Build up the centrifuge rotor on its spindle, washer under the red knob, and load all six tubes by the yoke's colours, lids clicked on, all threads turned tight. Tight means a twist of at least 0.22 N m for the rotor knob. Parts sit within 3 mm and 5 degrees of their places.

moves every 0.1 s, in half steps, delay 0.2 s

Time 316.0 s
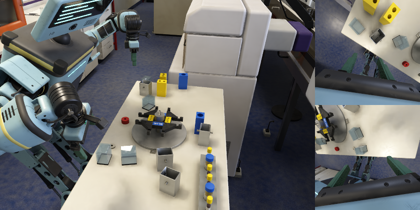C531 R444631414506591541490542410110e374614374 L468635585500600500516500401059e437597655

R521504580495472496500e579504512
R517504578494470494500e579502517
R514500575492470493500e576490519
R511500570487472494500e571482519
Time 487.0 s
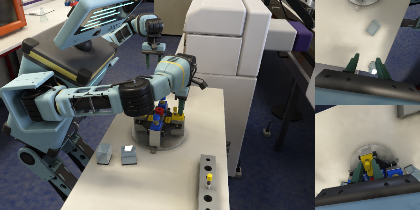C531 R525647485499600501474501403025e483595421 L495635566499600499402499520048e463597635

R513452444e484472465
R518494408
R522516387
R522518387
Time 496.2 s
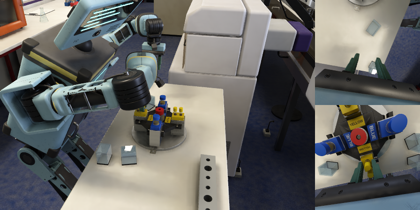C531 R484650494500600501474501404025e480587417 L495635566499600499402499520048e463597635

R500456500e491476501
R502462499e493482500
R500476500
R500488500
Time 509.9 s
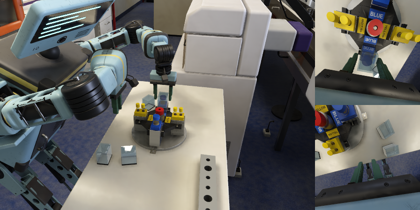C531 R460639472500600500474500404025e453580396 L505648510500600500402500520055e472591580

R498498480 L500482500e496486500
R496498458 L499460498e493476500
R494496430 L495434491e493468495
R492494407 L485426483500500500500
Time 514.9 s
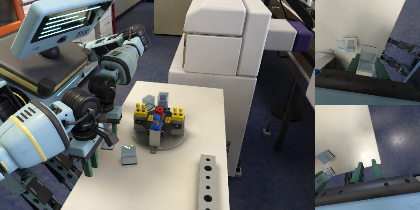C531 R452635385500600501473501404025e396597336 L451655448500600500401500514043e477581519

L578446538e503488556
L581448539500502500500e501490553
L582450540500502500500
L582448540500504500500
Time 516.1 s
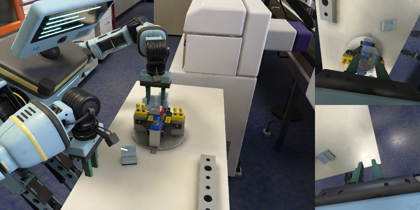C531 R452635385500600501473501404025e396597336 L497632469500600499402500520043e479579545

L500500500
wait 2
L503516501
L504534500502498499500
R500500500 L503546501
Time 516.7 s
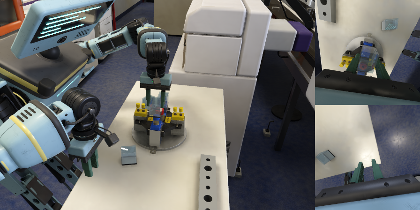C531 R452635385500600501473501404025e396597336 L497633469500600499402500520043e479580545

L500548500
L500538500
L500528500e503510498
L500522500e502506496
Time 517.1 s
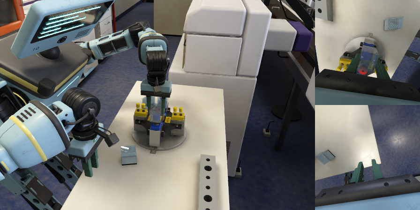C531 R452635385500600501473501404025e396597336 L497642469500600500402500519043e481584545

L499520498e502506496
L499518498e502506499
L500514500
L500508500
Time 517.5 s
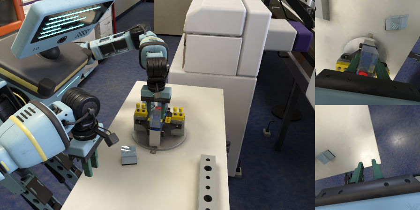C531 R452635385500600501473501404025e396597336 L497647469500600500402500519043e482586545

hold
hold
L500508500
L501516502
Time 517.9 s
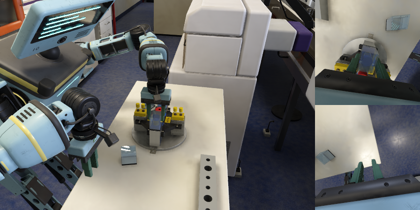C531 R452635385500600501473501404025e396598336 L497649469500600500402500519043e482587545

L501522502
L501526502
L501528502
L501530502
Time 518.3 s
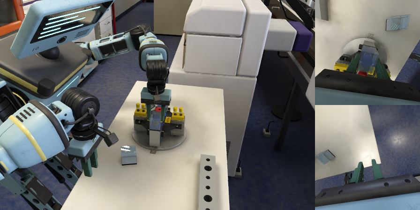C531 R452635385500600501473501404025e396598336 L497649469500600500402500519043e482588545

hold
hold
hold
L501518502
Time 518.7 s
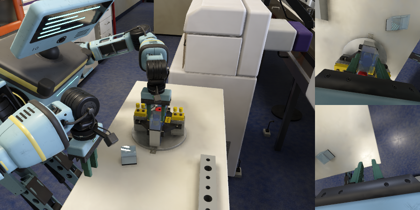C531 R452635385500600501473501404025e396598336 L497649469500600500402500519043e482588545

L501504502
L500494500
L501486497
hold
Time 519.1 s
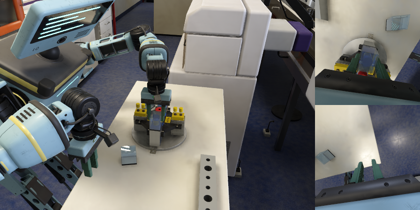C531 R452635385500600501473501404025e396598336 L497649469500600500402500519043e482588545

hold
hold
L500496500
hold
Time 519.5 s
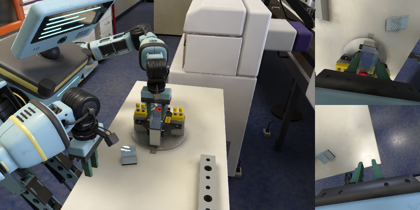C531 R452635385500600501473501404025e396598336 L497647469500600500402500519043e482587545

hold
hold
L499504498
L497508499
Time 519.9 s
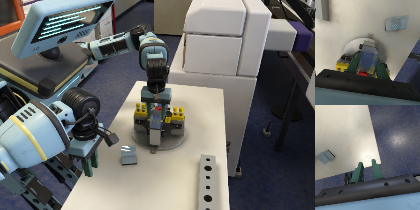C531 R452635385500600501473501404025e396598336 L497647469500600500402500519043e482587545

L498510501
L499508498
hold
L499502498
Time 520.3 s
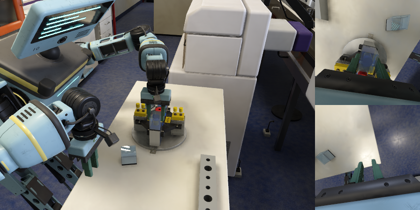C531 R452635385500600501473501404025e396598336 L497649469500600500402500519043e482588545

hold
hold
L499500498
L498498497
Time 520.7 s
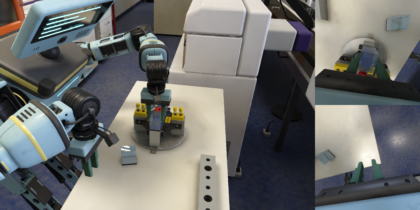C531 R452635385500600501473501404025e396598336 L497649469500600501402500519043e482588544

L498500497
Le498494501
L499502498
hold
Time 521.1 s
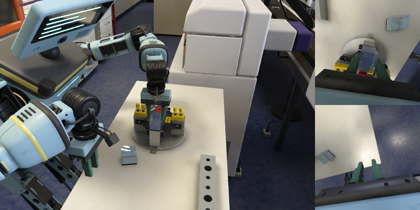C531 R452635385500600501473501404025e396598336 L497649469500600501402500519043e482588544

hold
L500502496498502501512
hold
L499502498
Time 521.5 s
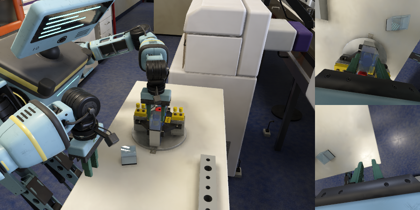C531 R452635385500600501473501404025e396597336 L497649469500600501402500519043e482587544

hold
hold
hold
hold
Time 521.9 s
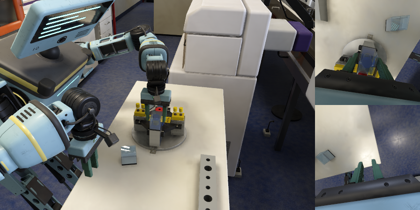C531 R452635385500600501473501404025e396597336 L497649468500600500402500520055e482587544

L500480500
L500454500
L499426498
L493416492500496500500e485456490
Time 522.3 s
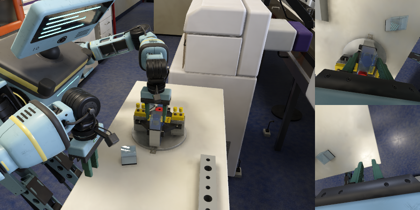C531 R452635385500600501473501404025e396597336 L497646468500600500402500520055e482587544

L467452468500488500500
L441504442502480499500
L426540430502474499500
L426550430500474500514e497502435
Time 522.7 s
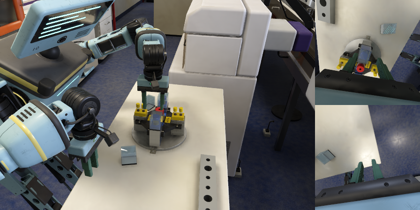C531 R452635385500600501473501404025e396597336 L492634464500600500401500514055e479579542

L429558435498476501500e496508433
L437566440498478501500e496516433
L451576452500482500500
L466578466500488500500
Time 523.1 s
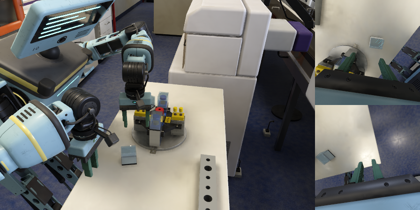C531 R452635385500600501473501404025e396597336 L477646450500600501400500495069e479580528

L481564483498494501500
L493542495
L500520500
L500506500500500500500
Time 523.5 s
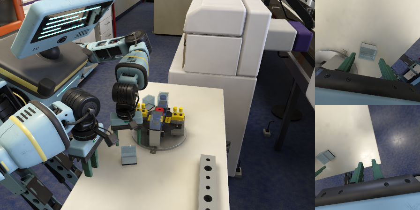C531 R452635385500600501473501404025e396597336 L470660443500600501401500488069e479587518

L500500500
hold
hold
L500514500
L500528500e500508493
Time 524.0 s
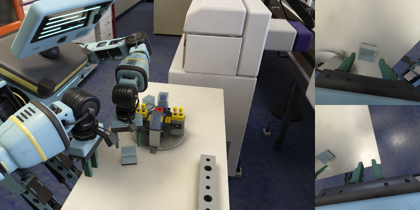C531 R452635385500600501473501404025e396597336 L470662443500600501401500487069e479588518

L500538500
L500536500
L500534500500502500500
L500526500
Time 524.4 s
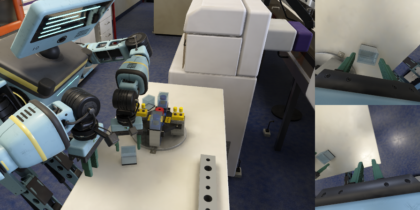C531 R452635385500600501473501404025e395597336 L470665443500600501401500488069e480590517

L500514500
L500504500
hold
L500500500500500500478
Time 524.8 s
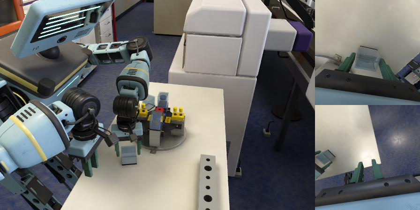C531 R452635385500600501473501404025e395597336 L470672443500600501401500488069e480593517

hold
hold
hold
hold
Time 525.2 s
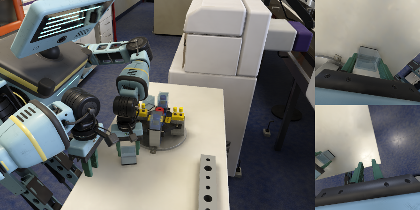C531 R452635385500600501473501404025e395597336 L470672443500600501401500488057e480593517

hold
L501480502
L501458506
L504436523500504500500e498458532
L506422543500508500500
L513420562500512500500
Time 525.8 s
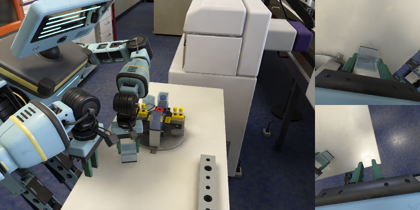C531 R452635385500600501473501404025e395597336 L471668444500600500401500488057e480591518

L515430577501514502500
R500500500 L517432585501514502500
L517434585501514502500e491470591
L517434585500516500500e484470591
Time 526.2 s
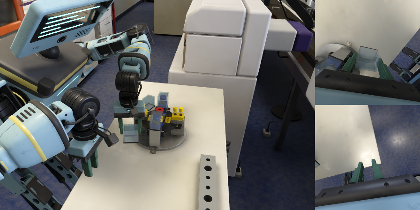C531 R452635385500600501473501404025e395597336 L473652456500600500400500496057e480582532

L515434586500516500500e481478590
L517434588501516502500e478484585
L517440585503514501500
L516464579502514499500
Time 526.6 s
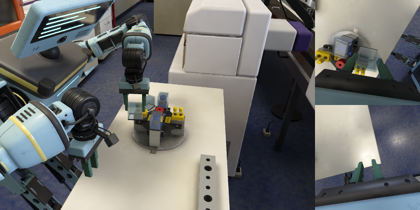C531 R452635385500600501473501404025e395597336 L477638475500600500400500508057e477577552

L514492568500512500500
L509516543501508502500
L505526516
L501520502
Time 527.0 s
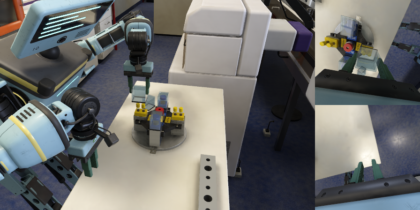C531 R452635385500600501473501404025e395597336 L480630491500600500402500518057e473577569

hold
hold
hold
hold
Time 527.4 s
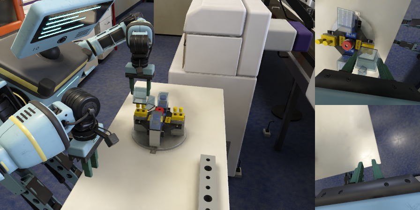C531 R452635385500600501473501404025e395597336 L481633494499600501402499520057e473580571

hold
L499514498e500500500
L500532500499500498500e503508501
L500544500e506518503
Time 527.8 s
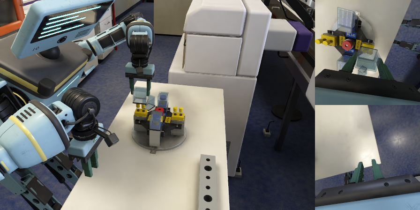C531 R452635385500600501473501404025e395597336 L481633494499600500402499519057e473580571

L500546500e508522502
L500538500e506518503
L500526500e504512500
L500520500e503508501
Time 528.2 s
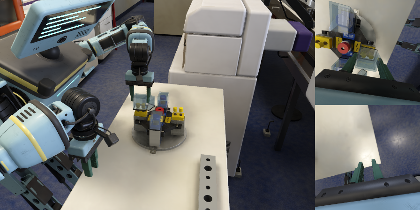C531 R452635385500600501473501404025e395597336 L481643494500600500402500519057e474583571

L500520500e503508501
L500518500e503508498
L500514500e502504499
hold
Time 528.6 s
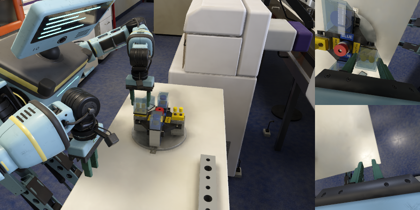C531 R452635385500600501473501404025e395598336 L481647494500600500402500520057e475585571

hold
hold
hold
L502506499
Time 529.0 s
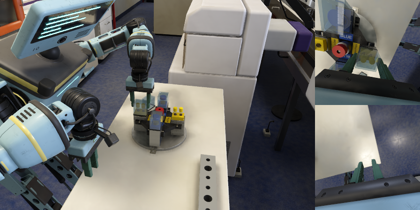C531 R452635385500600501473501404025e395598336 L481648494500600500402500520057e475585571

L502514499
L500518500
L500524500
L500526500
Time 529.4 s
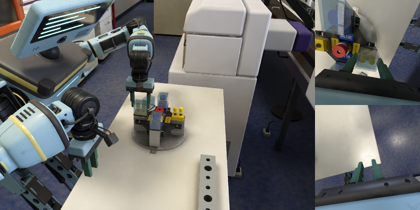C531 R452635385500600501473501404025e395598336 L481649493500600500402500519057e475586571

hold
L503526501
hold
hold
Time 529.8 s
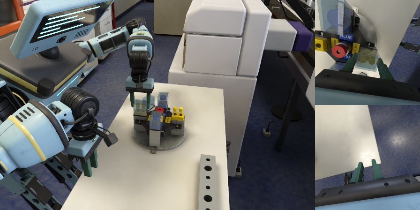C531 R452635385500600501473501404025e395598336 L481649493500600500402500519057e476586570

hold
L501514502
L500502500
L502492499
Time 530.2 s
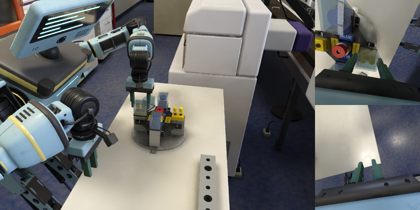C531 R452635385500600501473501404025e395598336 L481649493500600500402500519057e476586570

L503484498
L502484499
hold
hold
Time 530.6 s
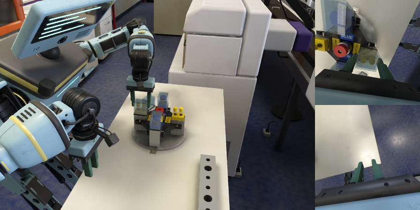C531 R452635385500600501473501404025e396598336 L481647493500600500402500519057e475586571

L500498500
hold
hold
hold
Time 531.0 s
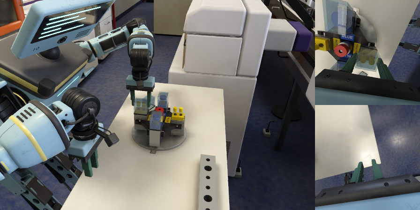C531 R452635385500600501473501404025e395598336 L481647493500600500402500520057e475585571

hold
L500502500
L498508501
L498510501
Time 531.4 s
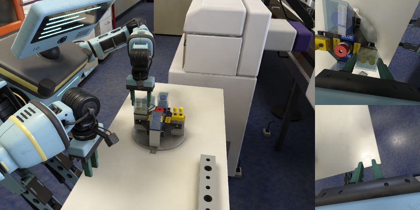C531 R452635385500600501473501404025e395598336 L481647493500600500402500520057e475585571

L500506500
L500502500
hold
hold
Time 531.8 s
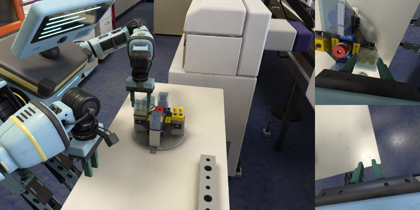C531 R452635385500600501473501404025e395598336 L481649493500600500402500520057e476586571

L500498500500500500512
hold
hold
hold
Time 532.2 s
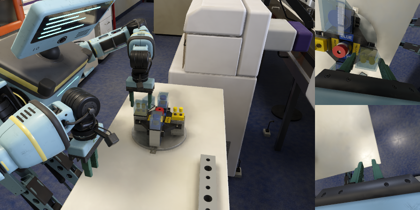C531 R452635385500600501473501404025e395598336 L481649493500600500402500520069e476586571

hold
hold
L500480500
L500456500e491476501
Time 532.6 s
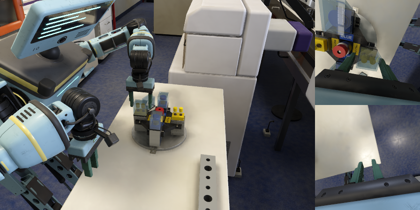C531 R452635385500600501473501404025e395598336 L481649493500600500402500520069e476586571

L501426502e485462502
L501416509500502500500e482464508
L506452545500510500500e476490542
L511504582500520500500e470522575
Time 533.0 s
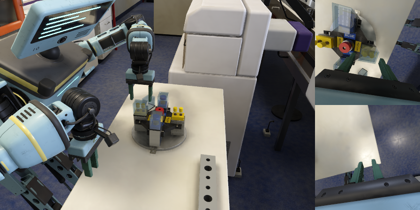C531 R452635385500600501473501404025e395598336 L481640493500600500402500520069e474582571

L516538602500524500500e465544590
L514548603500524500486e458548590
L513550601500524500500
L512548600500524500500
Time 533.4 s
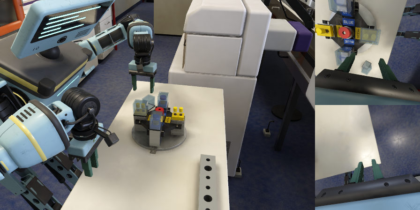C531 R452635385500600501473501404025e395597336 L484638511500600500406500533067e468584584

L513548601502524499500
L513548601502522499500
L512554588502520499500
L510558568500516500500
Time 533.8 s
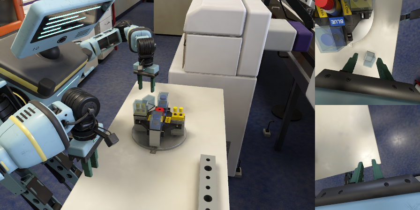C531 R452635385500600501473501404025e395597336 L487649532500600499413501549055e456596602

L507550540500510500500
L505536516
L501520502
hold
